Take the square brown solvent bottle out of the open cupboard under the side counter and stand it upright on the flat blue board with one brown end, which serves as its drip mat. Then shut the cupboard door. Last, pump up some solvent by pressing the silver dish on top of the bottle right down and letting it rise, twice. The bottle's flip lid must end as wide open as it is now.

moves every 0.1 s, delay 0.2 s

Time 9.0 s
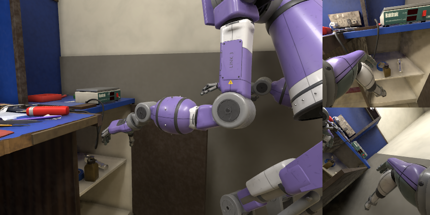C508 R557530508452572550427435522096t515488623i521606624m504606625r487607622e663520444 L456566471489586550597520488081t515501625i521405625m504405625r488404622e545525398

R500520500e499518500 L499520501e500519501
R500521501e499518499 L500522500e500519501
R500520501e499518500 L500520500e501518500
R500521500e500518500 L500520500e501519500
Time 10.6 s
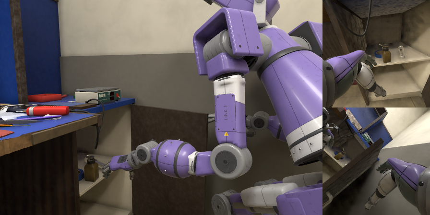C508 R556566508452571551427435522096t515488623i521606624m504606625r487607622e663553444 L456601471488586550597521488081t515501625i521405625m504405625r488404622e545559399

R500504500e500504500 L500504501501500500500e501505501
Re500501500
hold
hold
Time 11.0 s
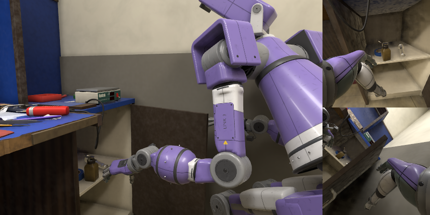C508 R556568508452571551427435522096t515488623i521606624m504606625r487607622e663555444 L456604471488585551597521488081t515501625i521405625m504405625r488404622e546562399

hold
hold
L490501506503499498500e486501499
L479502512506498495500e469500499
L469503519509498494500e456497500
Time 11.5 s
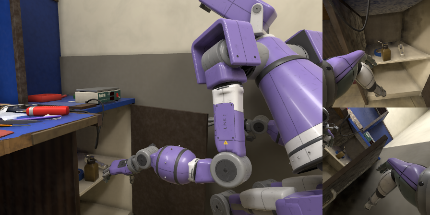C508 R556568508452571551427435522096t515488623i521606624m504606625r487607622e663555444 L456604472488585551597520488081t515501625i521405625m504405625r488404622e543562399

L463502522512497493500e453496507
L461502523513497493500
L464503521512497495500
L471502516509497497500
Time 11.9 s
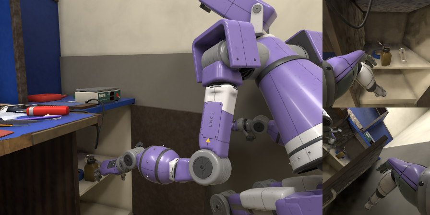C508 R556568508452571551427435522096t515488623i521606624m504606625r487607622e663555444 L442604481494577563599512494081t515501625i521405625m504405625r488404622e524561402

L481501510506498498500
L491500505503498499500
L497500502501499500500
hold
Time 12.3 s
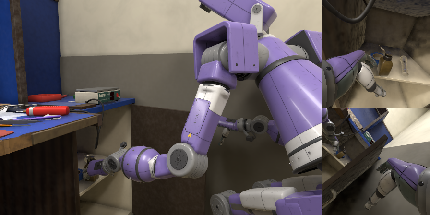C508 R556568508452571551427435522096t515488623i521606624m504606625r487607622e663555444 L431605487495569572600508499081t515501625i521405625m504405625r488404622e515559407

hold
hold
hold
L489501505503498500500
L478501511507496499500
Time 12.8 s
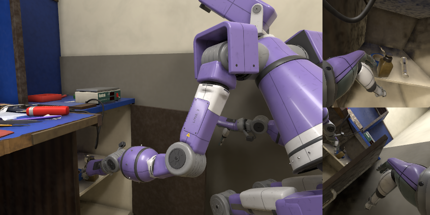C508 R556568508452571551427435522096t515488623i521606624m504606625r487607622e663555444 L430605488495569572600508500081t515501625i521405625m504405625r488404622e515559407

L474501518508495499500
L475502523507495498500
L483502522505497498500
L491502518503499498500t500499500i500503500m500503500r500503500
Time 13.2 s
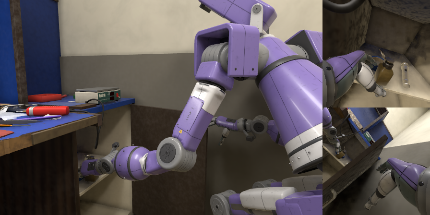C508 R556568508452571551427435522096t515488623i521606624m504606625r487607622e663555444 L422605494491562578600506506081t515501625i521405625m504405625r488404622e509557413

L495503516502499498500t500497500i500505500m500505500r500505500
L496503513501500498500r500505500
L499502508t500497500
Lt500499500i500502500r500501500
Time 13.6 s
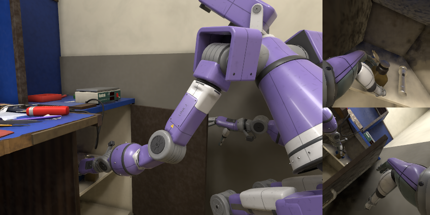C508 R556568508452571551427435522096t515488623i521606624m504606625r487607622e663555444 L417606503492558581600502508074t515499625i521410625m504410625r488409622e501554423

Lt500493500i500505500m500503500
Lt500497500i500503500r500503500
L500500500t500497500i500505500m500505500r500505500
Lt500497500i500505500m500505500r500505500
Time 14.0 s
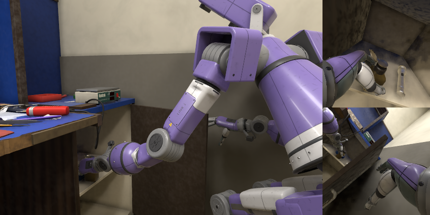C508 R556568508452571551427435522096t515488623i521606624m504606625r487607622e663555444 L417606503493558581600502508066t515494625i521414625m504412625r488411622e501553424

Li500505500m500505500r500505500
Li500505500m500505500r500505500
Lt500497500i500505500m500505500r500505500
Li500505500m500505500r500505500
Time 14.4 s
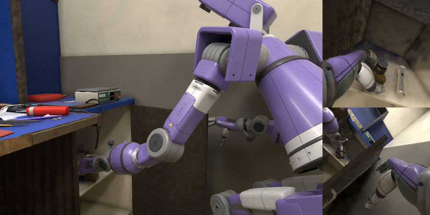C508 R556568508452571551427435522096t515488623i521606624m504606625r487607622e663555444 L417606503493558581600502508057t515491625i521419625m504418625r488417622e501553424

Lt500497500i500505500m500505500r500505500
Lt500497500i500505500m500505500r500505500
Lt500501500i500505500m500500499r500499500
Lt500497500i500501500m500501500r500501500
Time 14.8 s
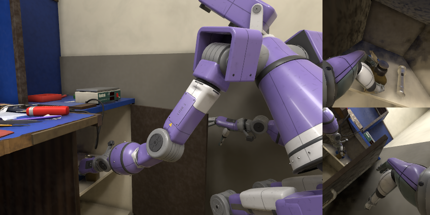C508 R556568508452571551427435522096t515488623i521606624m504606625r487607622e663555444 L417606503493558581600502508050t515490625i521426625m504424626r488422622e501553424

Lt500488499i500504499m500503499
Lt501479497i500509498m500506499r500503500
Lt501477497i500511498m500506499r500503499
Lt501477496i500513497m500509498r500504499
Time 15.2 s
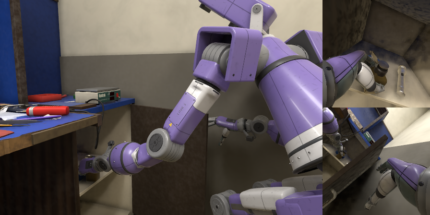C508 R556568508452571551427435522096t515488623i521606624m504606625r487607622e663555444 L417606503493558581600502508048t516488625i521427625m504424625r488422622e501553424

hold
hold
L502493501
L507487501
